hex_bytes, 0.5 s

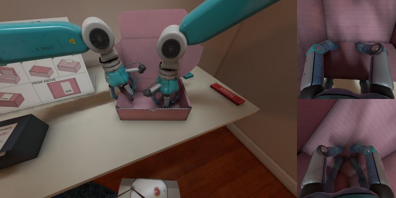R 54 296 266, -1 100 0, 1 0 100, 27, tips 0 -20 123, 20 0 123, 0 21 123, -20 0 123. L -98 275 293, 13 99 6, 69 -5 -72, 45, tips 0 33 124, 32 0 123, 0 -26 123, -26 0 123. Base. Head 2 46. Camera 312, -2 72 69, 100 3 0

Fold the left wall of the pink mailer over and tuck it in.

800800800800800800C698008008007F480080A8007F380C80D8008097D47D37FC800800800B3180080F8107F1800803800850802808800800800800800800800
